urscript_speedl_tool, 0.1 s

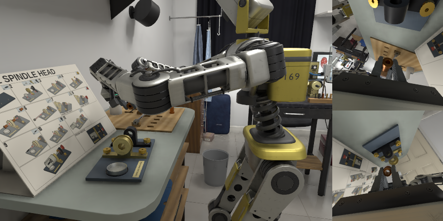R -138 210 937, -9 60 -79, 95 -18 -25, 21. L -144 221 908, 30 72 62, -95 18 26, 27. Base. Camera 1229, -1 26 97, 100 2 0

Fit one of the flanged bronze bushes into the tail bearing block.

speedl(in_tool([0.000, 0.000, 0.000, 0.03, -0.01, 0.03]), a=5) # right
rq_move(179) # right
speedl(in_tool([0.000, 0.000, 0.000, 0.00, 0.00, 0.00]), a=5) # left
rq_move(255) # left
set_base([0.000, 0.000, 0.00])
